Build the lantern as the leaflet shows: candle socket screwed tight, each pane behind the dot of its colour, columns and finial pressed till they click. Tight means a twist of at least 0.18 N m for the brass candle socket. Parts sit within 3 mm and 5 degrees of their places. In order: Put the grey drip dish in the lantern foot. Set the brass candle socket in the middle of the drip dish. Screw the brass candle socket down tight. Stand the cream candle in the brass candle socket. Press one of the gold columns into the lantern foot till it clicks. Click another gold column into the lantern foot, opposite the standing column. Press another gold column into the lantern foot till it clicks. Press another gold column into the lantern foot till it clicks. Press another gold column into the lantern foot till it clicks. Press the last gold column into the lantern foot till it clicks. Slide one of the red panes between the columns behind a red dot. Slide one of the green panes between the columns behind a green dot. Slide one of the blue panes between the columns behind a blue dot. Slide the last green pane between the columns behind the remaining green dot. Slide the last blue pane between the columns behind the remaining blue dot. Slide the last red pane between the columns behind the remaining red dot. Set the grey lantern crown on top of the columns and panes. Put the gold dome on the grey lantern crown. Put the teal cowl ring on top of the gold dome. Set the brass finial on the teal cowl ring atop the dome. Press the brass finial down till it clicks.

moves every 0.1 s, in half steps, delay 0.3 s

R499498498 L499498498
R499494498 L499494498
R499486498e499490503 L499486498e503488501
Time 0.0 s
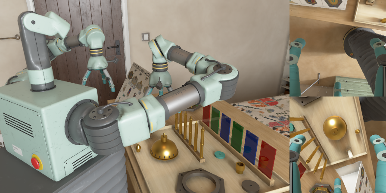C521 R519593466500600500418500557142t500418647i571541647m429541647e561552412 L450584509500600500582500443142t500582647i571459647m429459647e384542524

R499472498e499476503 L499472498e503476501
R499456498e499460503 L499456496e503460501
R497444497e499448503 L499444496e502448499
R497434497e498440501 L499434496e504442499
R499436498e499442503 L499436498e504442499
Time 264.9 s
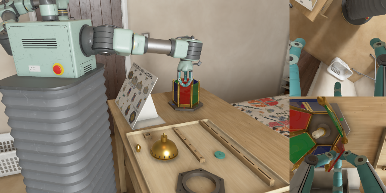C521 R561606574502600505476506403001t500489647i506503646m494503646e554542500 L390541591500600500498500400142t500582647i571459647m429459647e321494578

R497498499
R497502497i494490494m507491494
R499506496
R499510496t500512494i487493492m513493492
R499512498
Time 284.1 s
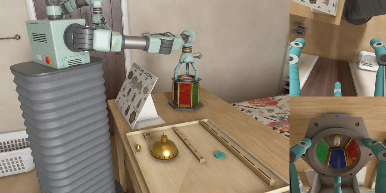C521 R566599591500600499476499403119t500431647i559533648m441533648e526540533 L431541638500600500449500414142t500582647i571459647m429459647e365494661

R497504499t501515502
R497500499t501515501
Rt501516501
Rt501516501
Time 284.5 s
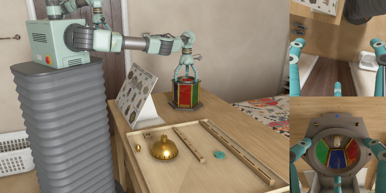C521 R566602591500600499476499403119t500431647i559533648m441533648e525541533 L431541638500600500449500414142t500582647i571459647m429459647e365494661

Rt501515501
Rt501515501m509493501
R495500497t501511502i489490502m507495501
Rt500504501i496497501m502498501
R497498497t500499500i501500500m499500500
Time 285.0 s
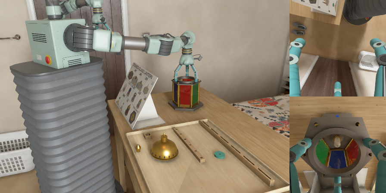C521 R566602592500600499476499403119t500432647i559533648m441533648e525541533 L431541638500600500449500414142t500582647i571459647m429459647e365494661

Rt500498500i502501500m498501500
Rt500497500i503501500m497502500
Rt500496500i503502500m496502500
Rt500494500i506504500m494504500
Rt500495499i505503499m495503499
Rt500496499i503502499m497502499
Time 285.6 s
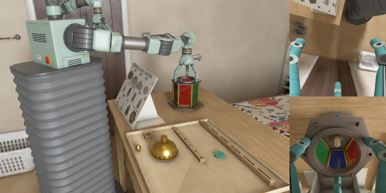C521 R566602592500600499476499403127t500428647i562535648m438535648e525541533 L430541638500600500449500414142t500582647i571459647m429459647e365494661

R495488497t500499499i500500499m500501499
R495472497t500501500
R493454485i499500500
R487442464
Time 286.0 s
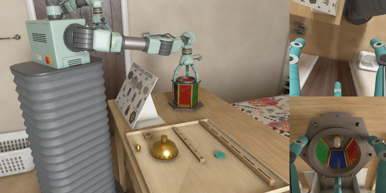C521 R566602591500600499476499403139t500422646i567538647m433538647e525541533 L431541638500600500449500414142t500582647i571459647m429459647e365494661

R478452436t500509500i493496500m507496500
R467474410t500512500i490494500m510494500
R461496391500502500500t500510500i490495500m510494500
R459510383t500507500i490495500m510494500
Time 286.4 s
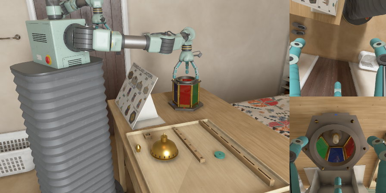C521 R565595589500600499476499403136t500424647i566538647m434538647e527539530 L430541638500600500449500414142t500582647i571459647m429459647e365494661

R460516380i490494500m510494500
R459518383t500505500i490494500m510494500
R459516383t500506500i490494500m510494500
R457516383t500508500i490494500m510494500
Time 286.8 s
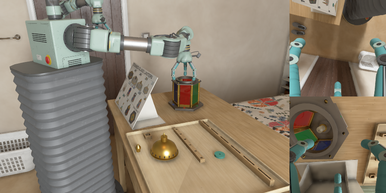C521 R558595569501600500476500403104t500438647i551530647m449529647e531540504 L431541638500600500449500414142t500582647i571459647m429459647e365494661

R458516381t500509500i490494500m510494500
R458516381t500509500i490494500m510494500
R458516381501502502500t500508500i489494500m511494500
R459516383t500511500i489494500m511494500
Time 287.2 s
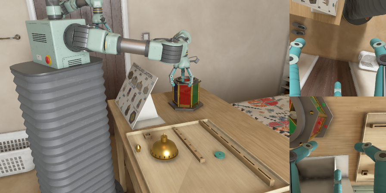C521 R552598550501600500476500403080t500446647i539522647m461522647e529542483 L431541638500600500449500414142t500582647i571459647m429459647e365494661

R459516383t500512500i494497500m505497500
R459516383t500512500i495497500m505497500
R457514383t500513500i497498500
R457514383t500503499i494497498m506496498
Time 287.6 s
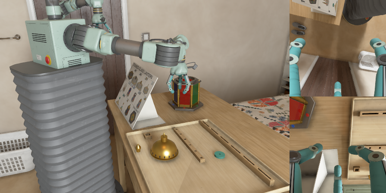C521 R546601532500600500475500403056t500457647i528516647m472516647e525540468 L431541638500600500449500414142t500582647i571459647m429459647e365494661

R457516383500502500500t500503500i499499500m501499500
R459516383t500504499i497498499m503498499
R459516383t500510498i492495497m508495497
R459514383t500501500i499500500m501500500
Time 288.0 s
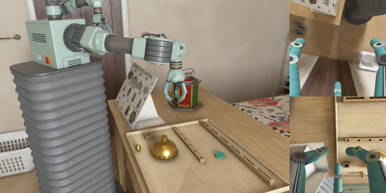C521 R539604510500600500475500403041t500468646i523513646m477513646e514531446 L431541638500600500449500414142t500582647i571459647m429459647e365494661

R457514383t500499501i503502501m497502501
R457516383
R457516383e436442455
R459516383e434450458
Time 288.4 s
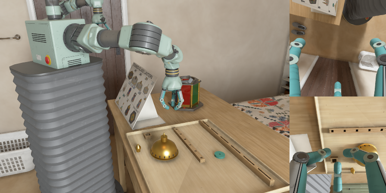C521 R533607493500600500474500403032t500474646i520511645m480511645e506521437 L431541638500600500449500414142t500582647i571459647m429459647e365494661

R460516385500502500500
R461518389
R466522406
R477524432
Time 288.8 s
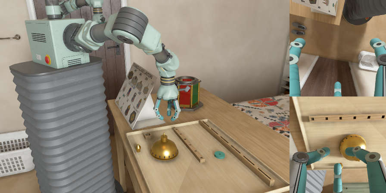C521 R526611472500600500474500403039t500472647i524514646m476514646e492509427 L431541638500600500449500414142t500582647i571459647m429459647e365494661

R486522461
R492514482
hold
hold
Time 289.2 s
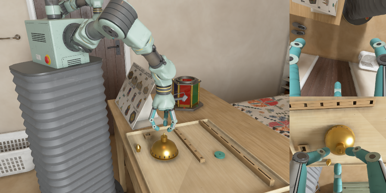C521 R522615459500600500473500404039t500472647i524514646m476514646e486505424 L431541638500600500449500414142t500582647i571459647m429459647e365494661

hold
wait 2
R498496501
R499496503
hold
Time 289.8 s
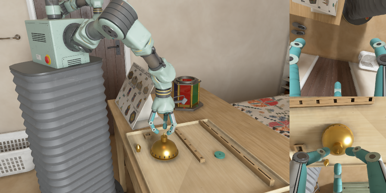C521 R521616458500600500473500404039t500472647i524514646m476514646e486505424 L431541638500600500449500414142t500582647i571459647m429459647e365494661

hold
hold
R498514501
R498530501
R498544501
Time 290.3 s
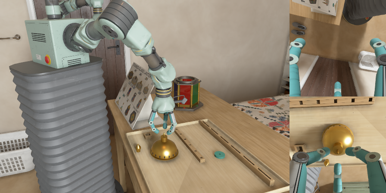C521 R522616458500600500473500404039t500472647i524514646m476514646e487505424 L431541638500600500449500414142t500582647i571459647m429459647e365494661

R498544501
R496538501
R498526501
R496514499
